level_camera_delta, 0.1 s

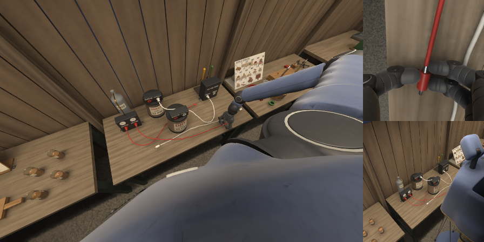R 387 970 553, 1 100 0, -48 0 88, 9, tips 0 -15 155, 15 16 158, -15 16 158. Base. Head -26 58. Camera 971, 0 85 53, 100 0 0

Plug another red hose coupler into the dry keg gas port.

R500500500500500500491t500518490i500484492m500483492 B500500500 E500500
